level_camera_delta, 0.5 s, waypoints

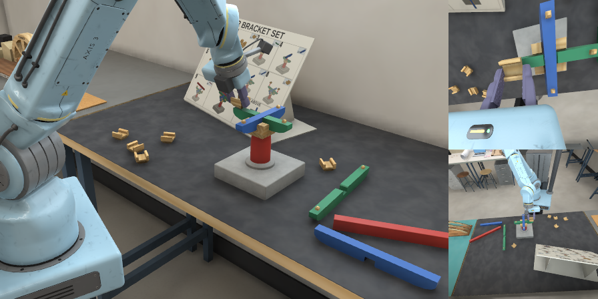R 43 354 952, 29 91 31, 74 0 -68, 30. Base. Camera 1352, 0 45 90, 100 0 0

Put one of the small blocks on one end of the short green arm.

R501506500500500500494 B500500500
